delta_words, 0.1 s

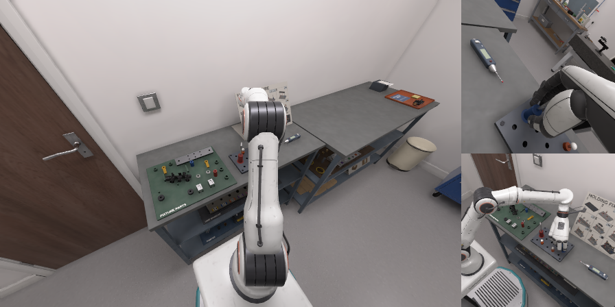R 211 592 673, 2 100 1, 83 -2 -56, 18, tips 21 45 176, 34 84 178, 8 83 178, -14 61 80, -31 59 72. Base. Head -28 45. Camera 658, 0 70 71, 100 0 0

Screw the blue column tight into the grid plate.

R right 1 tipnear 1 cw 22 close 15t503523493i497486495m500491496r500500500l501500500 B500500500 E500500
